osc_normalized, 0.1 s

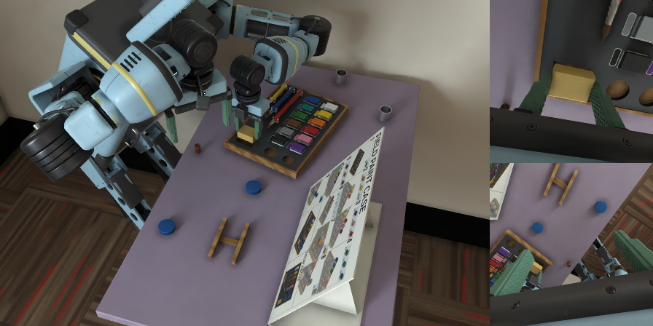R 404 -201 325, 0 0 -100, -52 -85 0, 110. L 335 96 58, 0 2 -100, 100 1 0, 53. Base. Camera 937 -842 1060, -38 59 -71, 84 54 -1

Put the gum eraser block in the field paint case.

[0.000, 0.000, 0.000, 0.000, 0.000, 0.000, -1.00, -0.003, -0.004, -0.010, 0.035, 0.031, -0.007, 0.22, 0.000, 0.000, 0.000]
